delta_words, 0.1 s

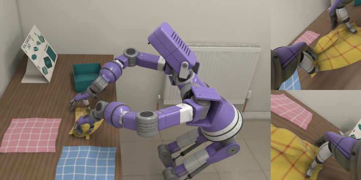R -264 1039 1378, -5 100 0, -99 -5 11, 96, tips 16 -17 119, 21 104 125, 4 107 126, -13 107 122. L -211 1037 1184, -4 100 1, 97 4 -22, 25, tips 16 -29 123, 21 -68 124, 4 -71 125, -12 -67 122. Base. Camera 1051, 3 54 84, 100 -6 0

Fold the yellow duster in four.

R left 1 down 2 tipaway 0t499501500i500502500m500500500r500500500 L left 2 down 4 tipaway 0 open 26t499519503i500484503m500486502r500485502 B500500500
